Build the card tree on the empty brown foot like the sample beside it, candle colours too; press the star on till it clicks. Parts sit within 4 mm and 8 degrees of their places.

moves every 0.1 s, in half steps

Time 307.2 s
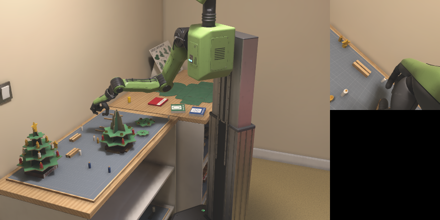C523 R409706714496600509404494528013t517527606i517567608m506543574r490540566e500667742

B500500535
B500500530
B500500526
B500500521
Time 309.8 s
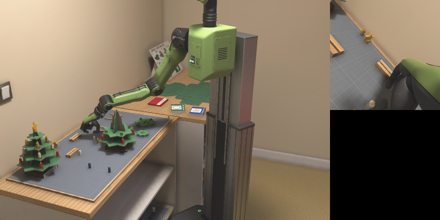C523 R397729706501599511401499516013t517527606i517567608m506543574r490540566e487668727

R490494506502500500500
R480488513504500500500
R459476525510498500500
R445468536514496500500
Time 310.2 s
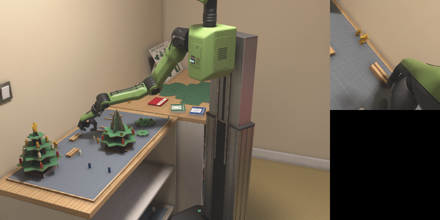C523 R391726709501599516401498515013t517527606i517567608m506543574r490540566e484666726

R431456546516496500500
R431450552516498498500
R441452548514500498500
R455460541512500498500
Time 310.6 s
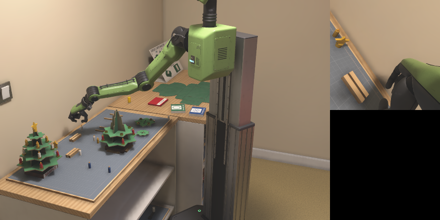C523 R378717719502597526401498514013t517527606i517567608m506543574r490540566e473659724

R471472529508498500500
R483480520
R494490510502500500500
hold
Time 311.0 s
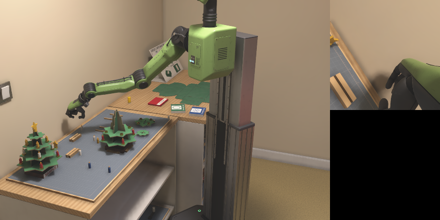C523 R374713723502596529401498513013t517527606i517567608m506543574r490540566e469656724

hold
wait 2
B501500501
B509500501
B523500500
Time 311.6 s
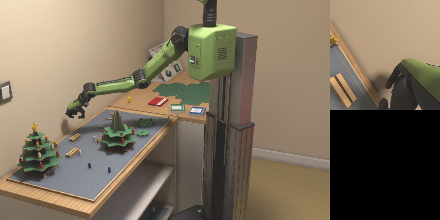C523 R374713723502596529401498513013t517527606i517567608m506543574r490540566e468656723

B533500500
B532500500
B520500500
B507500493
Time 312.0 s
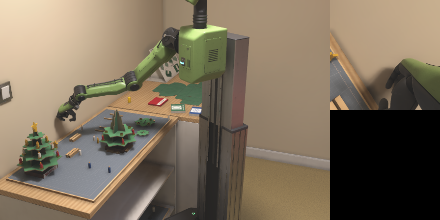C523 R362714715502596529401498513013t517527606i517567608m506543574r490540566e458656716

B499500477
R510492508 B498500459
R502500504 B499500451
R496506500500500500500 B500500457
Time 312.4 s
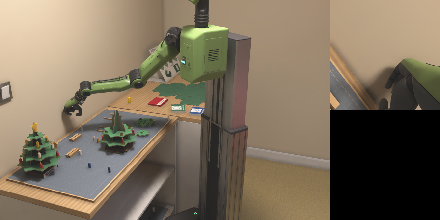C523 R370713734504596529403498523013t517527606i517567608m506543574r490540566e464656725

R496504496 B500500474
hold
R501496494
hold
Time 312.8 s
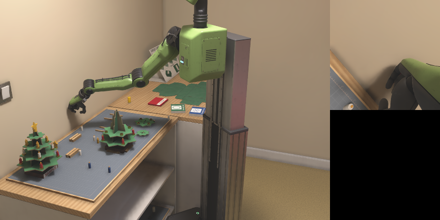C523 R373713742506596528404498527013t517527606i517567608m506543574r490540566e466656729

hold
hold
R500498502
hold
